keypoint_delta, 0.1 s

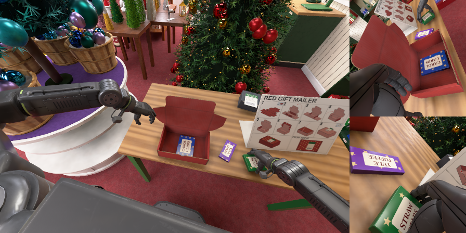R 393 656 225, 0 100 0, -5 0 100, 78, tips 13 -4 104, 17 87 105, 3 86 105, -11 86 103, -23 80 89. L -129 465 337, -10 100 1, -95 -9 -30, 37, tips 13 -15 105, 18 -64 105, 3 -64 105, -10 -65 102, -23 -67 92. Base. Head 15 52. Camera 683, 0 78 62, 100 0 0

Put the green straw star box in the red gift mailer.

R464473518507501515489500483t500535499i499476503m500487500r501495501l500500500 L500500500496499498504500501t500501499i500500500m500500500r500500500l500499500 B500500500
